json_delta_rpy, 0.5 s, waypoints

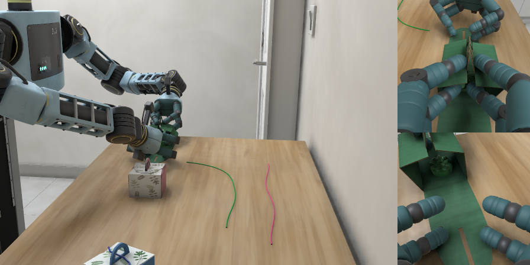R 448 -80 868, 24 83 -50, 96 -28 0, 33, tips 18 -24 109, 19 25 109, -19 24 109, -19 -24 109. L 435 33 900, 4 -91 -40, -100 -4 0, 7, tips 18 18 134, 19 -5 130, -19 -11 131, -19 11 131. Base. Camera 679 -1194 1237, -11 96 -27, 99 12 1

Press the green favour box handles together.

{"right": {"position": {"x": -0.2, "y": 0.6, "z": -1.4}, "rotation": {"roll": 0.0, "pitch": 0.1, "yaw": 0.2}, "thumb": {"thumb_x": 0.0, "thumb_y": 0.1, "thumb_z": -0.1}, "index": {"index_x": 0.0, "index_y": 0.0, "index_z": -0.1}, "middle": {"middle_x": 0.0, "middle_y": 0.7, "middle_z": 0.3}, "ring": {"ring_x": 0.0, "ring_y": 0.8, "ring_z": 0.1}}, "left": {"position": {"x": 0.9, "y": -0.1, "z": -0.6}, "rotation": {"roll": 0.5, "pitch": 0.1, "yaw": 0.0}, "grip": 0.00, "thumb": {"thumb_x": 0.7, "thumb_y": -19.3, "thumb_z": -7.6}, "index": {"index_x": 0.0, "index_y": 16.7, "index_z": -9.6}, "middle": {"middle_x": 0.0, "middle_y": 18.3, "middle_z": -8.6}, "ring": {"ring_x": 0.0, "ring_y": -19.2, "ring_z": -8.5}}, "base": {"forward": 0.0, "left": 0.1, "turn_left": 0.0}}
